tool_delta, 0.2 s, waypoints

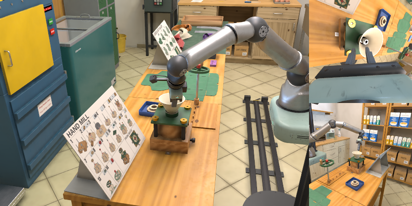R 67 603 1187, -3 87 49, -5 -49 87, 30. Base. Camera 851, -1 46 89, 100 2 0

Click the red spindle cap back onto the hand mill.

R491519478502501490500 B500500500
